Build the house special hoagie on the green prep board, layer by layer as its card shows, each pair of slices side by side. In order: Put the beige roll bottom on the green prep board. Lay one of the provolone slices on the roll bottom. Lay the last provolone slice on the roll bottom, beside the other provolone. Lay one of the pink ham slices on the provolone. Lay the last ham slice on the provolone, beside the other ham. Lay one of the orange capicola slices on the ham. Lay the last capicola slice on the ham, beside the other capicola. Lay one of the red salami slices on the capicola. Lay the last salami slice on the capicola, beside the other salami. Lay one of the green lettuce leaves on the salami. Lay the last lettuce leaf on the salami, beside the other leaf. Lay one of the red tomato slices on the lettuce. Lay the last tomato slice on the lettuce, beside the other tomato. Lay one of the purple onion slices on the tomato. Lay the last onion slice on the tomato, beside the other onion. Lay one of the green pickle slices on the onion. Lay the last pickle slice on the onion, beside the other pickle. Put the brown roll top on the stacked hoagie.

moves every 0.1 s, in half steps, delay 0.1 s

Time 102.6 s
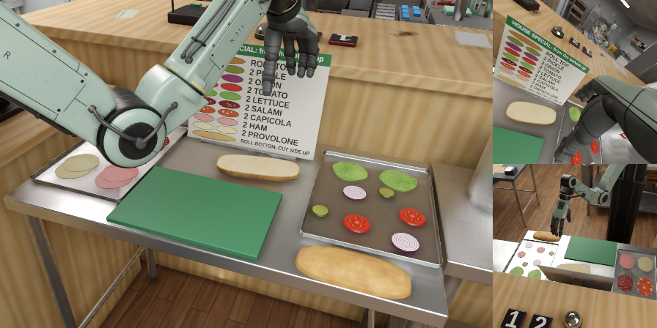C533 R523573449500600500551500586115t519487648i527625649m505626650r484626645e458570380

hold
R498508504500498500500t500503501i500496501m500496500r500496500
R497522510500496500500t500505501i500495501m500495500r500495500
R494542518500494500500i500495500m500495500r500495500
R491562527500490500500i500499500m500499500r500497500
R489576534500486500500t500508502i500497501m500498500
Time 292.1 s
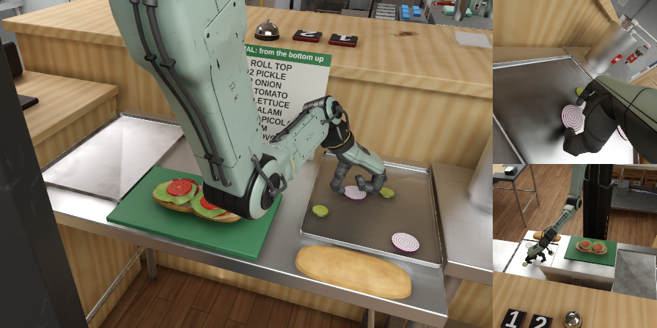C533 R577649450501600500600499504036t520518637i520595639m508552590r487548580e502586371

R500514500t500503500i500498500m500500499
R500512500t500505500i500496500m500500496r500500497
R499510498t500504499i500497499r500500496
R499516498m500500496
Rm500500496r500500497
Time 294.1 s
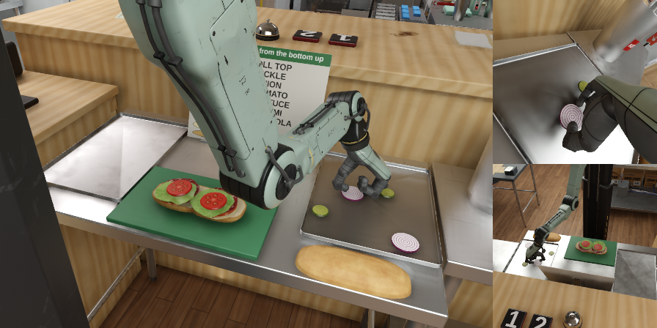C533 R576650448478598500598522500022t522527629i523586630m508552586r487548576e509583374

R487498495500510504500
Rr500500501
hold
R500500500500500500500t500499500
R500496500499504498500t499496503i499505503
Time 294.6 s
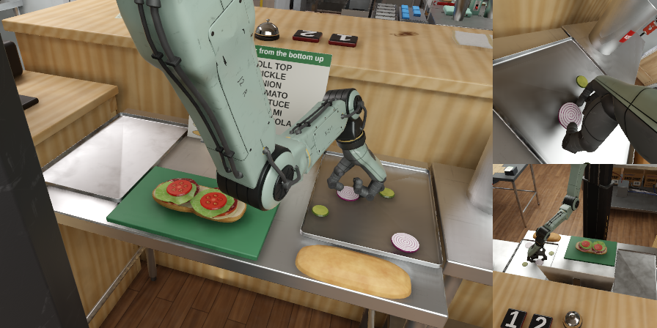C533 R573649448476597502597524493025t522525629i522587630m508552590r487549580e508583374

R498492501498508496500t496494507i498507507
R498486501498516490500t497495506i498506507
R497480499496522486500i499504505
R497476499495526485500t499499502
R498472501495530485500t499499502
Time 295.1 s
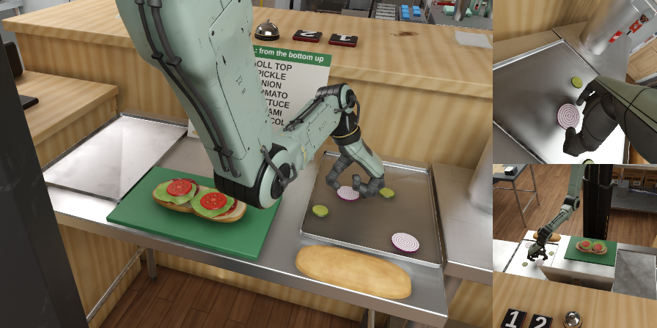C533 R573645448484599503596516479035t519519635i520595639m508552590r487549580e506583375

R496472502495530485500t501499501
R496474502493528485500i500499499
R498480501494522487500
R500488500496514491500
R498492501498508495500
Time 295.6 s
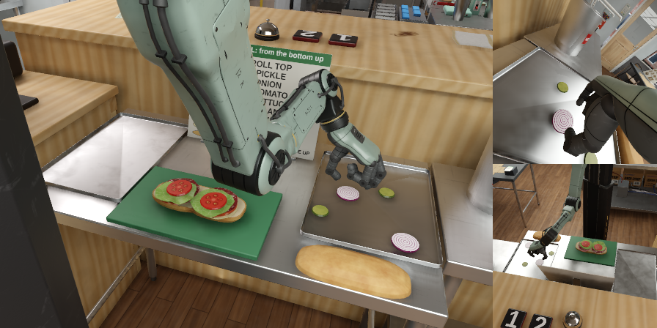C533 R573639448499600501589501455036t520518637i520594638m508552590r487549580e505581381

hold
hold
R501512502
R502524504
R501536506
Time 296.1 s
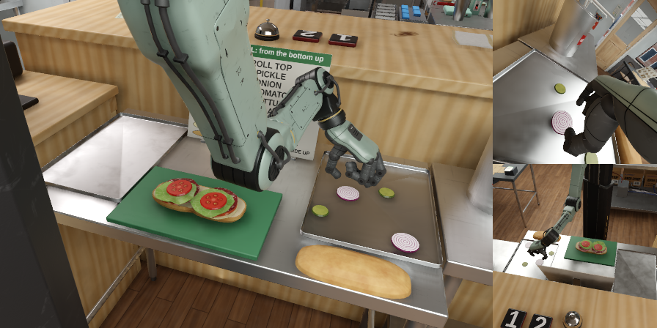C533 R573640448500600500588500453036t520518637i520594638m508552590r487549580e505580382

R501542506499500498500
R500536504
R499526503
R500514500
R500504500
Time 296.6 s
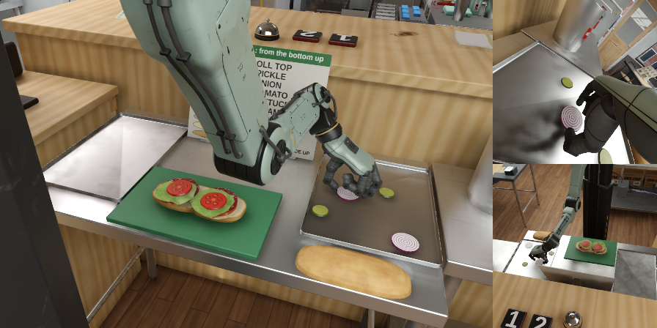C533 R573649449501600500588499453036t519518636i520594638m508552590r487549580e505579384

Rt501499501
hold
Rt502501497i501498497
R499510498t502504493i501496494
R500516500t501503500i500497500m500500499r500500499
R500512500t500505500i500496500m500499496r500500496
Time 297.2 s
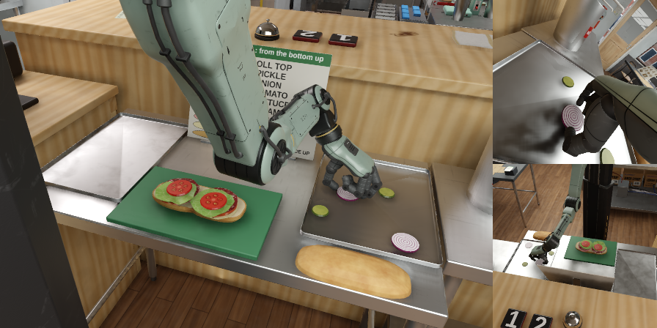C533 R573650449501600500588499453032t521521632i521591633m508552590r487549580e506579384

R499512498t501504500i500497500
Rm500500496r500500496
Rm500500496r500500497
Ri500499499m500500496r500500497
Rt501501499m500500496r500501497
